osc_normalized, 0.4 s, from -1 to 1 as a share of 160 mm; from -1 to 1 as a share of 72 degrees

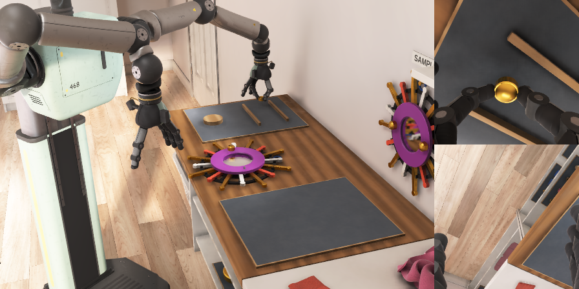R 479 -74 269, 0 0 -100, 0 100 0, 126, tips 0 -75 145, 23 74 147, 0 74 147, -23 74 147. L 155 866 55, 0 -1 -100, 100 -6 0, 19, tips 0 19 144, 23 -77 145, 0 -18 146, -23 -84 143. Base. Camera 1491 -1001 939, -59 68 -43, 77 63 -4

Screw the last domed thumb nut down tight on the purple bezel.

[0.000, 0.000, 0.000, 0.000, 0.000, 0.000, -1.00, 0.000, 0.000, 0.000, 0.000, 0.000, 0.000, 0.000, 0.000, 0.000, 0.000, 0.000, 0.000, 0.130, -0.234, 0.129, 0.002, 0.002, 0.237, 0.92, 0.000, 0.000, 0.000, 0.000, 0.000, 0.000, 0.000, 0.000, 0.000, 0.000, 0.000, 0.000, 0.000, 0.000, 0.000]
